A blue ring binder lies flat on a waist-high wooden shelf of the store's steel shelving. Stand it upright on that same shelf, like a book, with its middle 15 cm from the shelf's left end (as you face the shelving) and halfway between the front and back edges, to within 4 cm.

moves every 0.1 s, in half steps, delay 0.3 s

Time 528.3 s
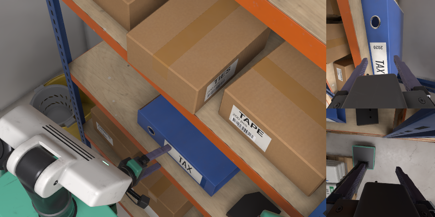C559 R552769311500600500567500426080e534721243 L509815395566547558535412531068e404780331

L504504512500524500500
L504504509500524500500
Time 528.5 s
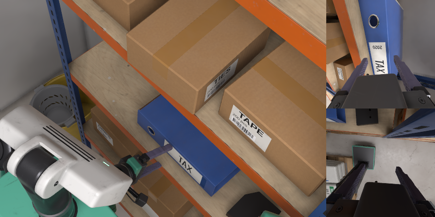C559 R552769311500600500567500426080e534721243 L510816396571546553537411528068e401782337

L504502509500524500500
L504502509500526500500
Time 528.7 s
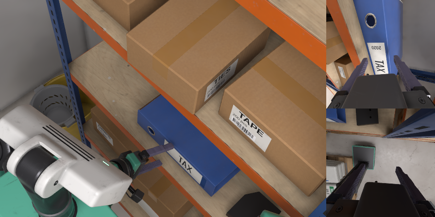C559 R552769311500600500567500426080e534721243 L511816398575547546540412524068e398784345

L504502509500526500500
L504504509500522500500
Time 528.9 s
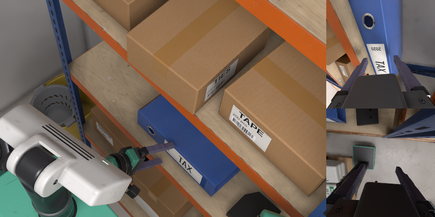C559 R552769311500600500567500426080e534721243 L512816398579547540542412521068e395784354

L508512514500514500500
L511520514
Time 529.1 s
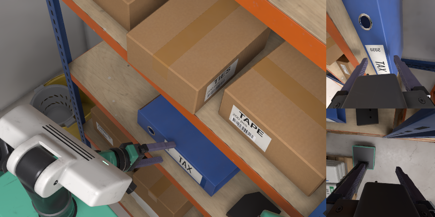C559 R552769311500600500567500426080e534721243 L513817399583547532544411516068e392783364

L508524507
L502524499
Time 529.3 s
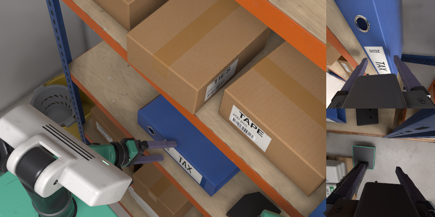C559 R552769311500600500567500426080e534721243 L513817401585547526545411513068e392783370

L492522493
L486520488
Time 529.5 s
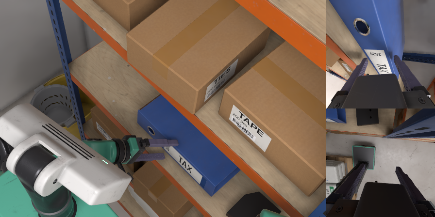C559 R552769311500600500567500426080e534721243 L515820402585546525545411513068e394784370

L477520483
L471520479
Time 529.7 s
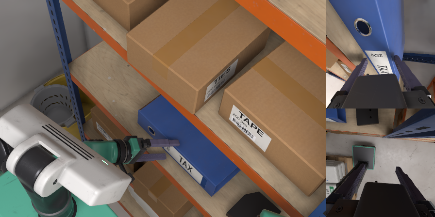C559 R552769311500600500567500426080e534721243 L515820402586544525543410512070e394784368

L465520474
L461520469
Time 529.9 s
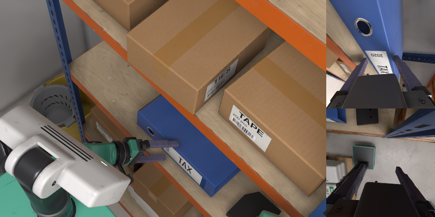C559 R552769311500600500567500426080e534721243 L514820401586544525542410512070e393783366

L460524467499500506500
L460530467500500500510
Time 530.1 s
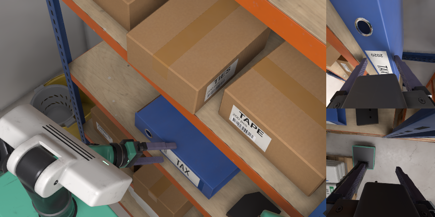C559 R552769311500600500567500426080e534721243 L512820399587543525542410512070e390782363

L461530469502500496500
L465528471502500493500
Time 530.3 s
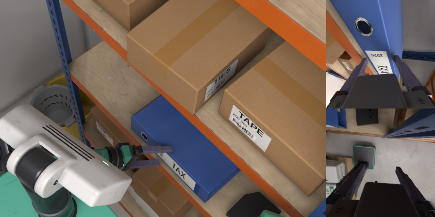C559 R552769311500600500567500426080e534721243 L508820396587543525541410512070e388780358

L472528476502500496500
L481518485503500498500
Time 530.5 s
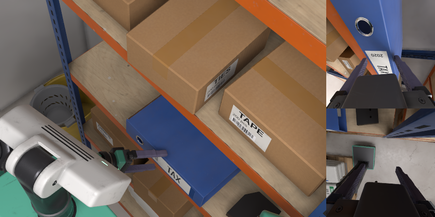C559 R552769311500600500567500426080e534721243 L505821393589538525537408511071e387777350

L486518491
hold
